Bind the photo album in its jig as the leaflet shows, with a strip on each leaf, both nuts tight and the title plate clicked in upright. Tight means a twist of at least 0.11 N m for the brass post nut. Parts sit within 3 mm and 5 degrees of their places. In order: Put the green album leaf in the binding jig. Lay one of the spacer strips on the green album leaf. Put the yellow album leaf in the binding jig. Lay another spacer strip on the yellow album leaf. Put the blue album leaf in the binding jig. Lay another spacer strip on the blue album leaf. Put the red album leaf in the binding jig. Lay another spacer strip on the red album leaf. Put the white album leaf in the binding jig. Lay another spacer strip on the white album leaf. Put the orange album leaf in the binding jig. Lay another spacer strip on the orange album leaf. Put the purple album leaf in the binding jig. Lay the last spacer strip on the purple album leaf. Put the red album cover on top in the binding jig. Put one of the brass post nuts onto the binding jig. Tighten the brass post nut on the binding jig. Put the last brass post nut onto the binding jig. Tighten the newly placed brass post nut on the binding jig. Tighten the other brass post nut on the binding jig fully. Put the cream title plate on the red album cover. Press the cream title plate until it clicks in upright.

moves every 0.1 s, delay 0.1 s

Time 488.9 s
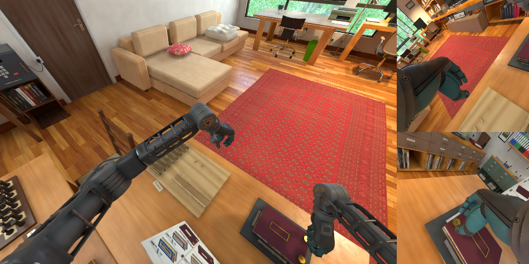C549 R609683272499600500482500402034t515522624i524571626m506571625r490540566e615606216 L527638353498600499409497458021t515471625i524436626m506435625r490459566e431615300

hold
R500500499
R498500497
R495500493
R490500488
R486501483
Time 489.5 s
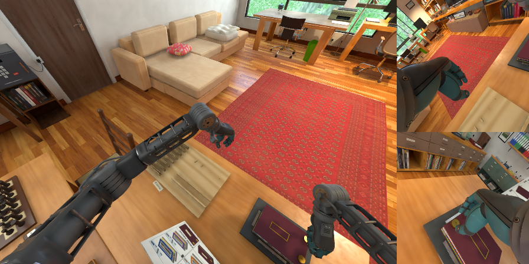C549 R609683271499600500482500402034t515522624i524571626m506571625r490540566e616606214 L527638353498600499409497458021t515471625i524436626m506435625r490459566e431615300

R483501479
R482501478501500500500
R484501480
R486501483
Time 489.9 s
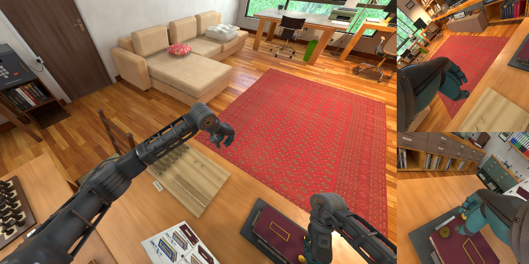C549 R602683263500600501482500402034t515522624i524571626m506571625r490540566e619606207 L527638353498600499409497458021t515471625i524436626m506435625r490459566e431615300

R490500488
R494500493
hold
hold
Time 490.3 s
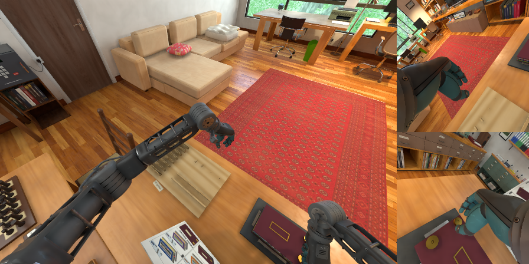C549 R598683257500600501482501402034t515522624i524571626m506571625r490540566e620606203 L527638353498600499409497458021t515471625i524436626m506435625r490459566e431615300

R500500500
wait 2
R500503500i500499500
R500507500t500505499i499496499m500498500r500500499
R500509500t500502500i500498500m501500500r500500501
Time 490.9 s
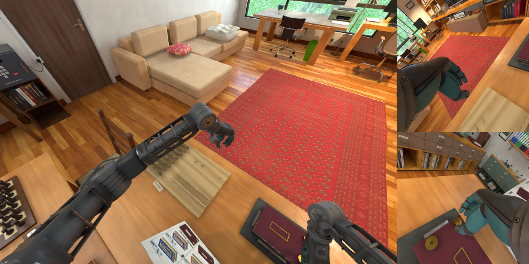C549 R597684257499600501482500402033t515522624i524570626m506571625r490540566e620606203 L527638353498600499409497458021t515471625i524436626m506435625r490459566e431615300

R500508500t501506499i500497499m500498499r500500499
R500507501500499500500t500498501i500502501m500500501r500500501
R500507501500497500500i500502500m500500501
R500505500500496500500
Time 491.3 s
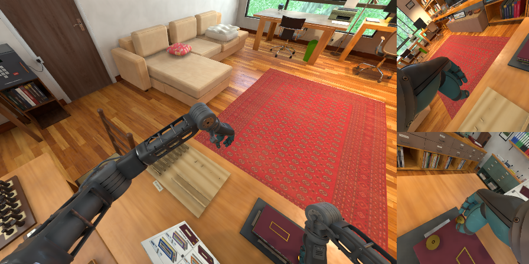C549 R597688257499600500483500402029t515525624i524569625m506570625r490540566e619607204 L527638353498600499409497458021t515471625i524436626m506435625r490459566e431615300

R500502500500497500500
R500500500500498500500
hold
hold
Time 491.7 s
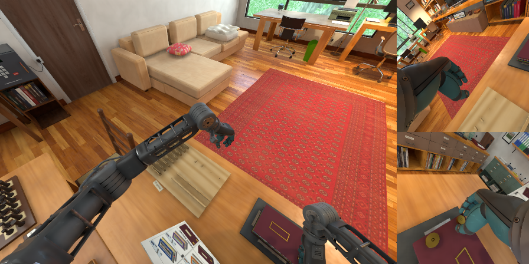C549 R597689257499600500487500401032t515523625i524570625m506570625r490540566e619608205 L527638353498600499409497458021t515471625i524436626m506435625r490459566e431615300

Rt500501500i500499500m500499500
R500501500
hold
R500501500
R500501500
R500502500
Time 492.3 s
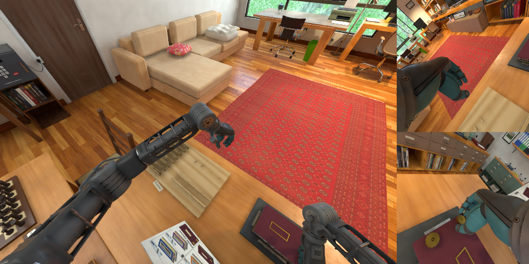C549 R597689257499600500487500401030t515524625i524569625m506569625r490540566e619608205 L527638353498600499409497458021t515471625i524436626m506435625r490459566e431615300

hold
R500501500
R500501500
R500502500
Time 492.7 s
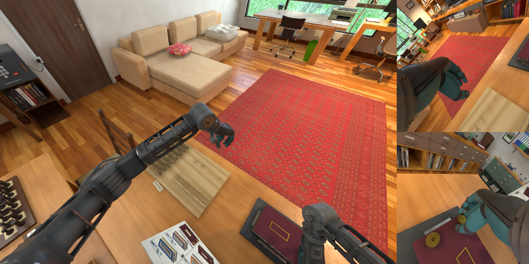C549 R597689257499600500487500401030t515524625i524569625m506569625r490540566e619608205 L527638353498600499409497458021t515471625i524436626m506435625r490459566e431615300

Rt500504499i500499500m500498499r500500499
Rt501508499i500497500m500496499r500500498
Rt500504499i500499500m500498499r500500499
Rt501511498i499495499m500495499r500500499
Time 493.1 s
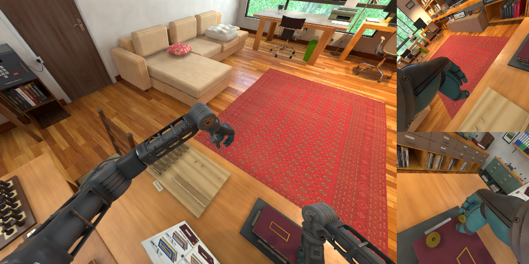C549 R597690257499600500487500401025t515528624i524568625m506567625r490540565e619608205 L527638353498600499409497458021t515471625i524436626m506435625r490459566e431615300

Rt499497501i500496501m500497501r500500501
Ri500496500m500497501
Ri501497501m500502501
Rt500498500i500494500
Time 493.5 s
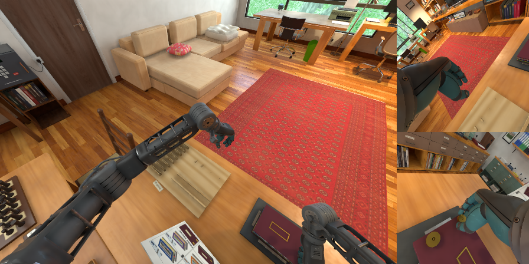C549 R597690257499600500487500401021t515528624i523564626m506565626r490540566e619608205 L527638353498600499409497458021t515471625i524436626m506435625r490459566e431615300

hold
Rt500505499i499497499m500497499
Rt501517496i499493497m500491497r500500498
Rt503526491i498488495m499487495r500500497
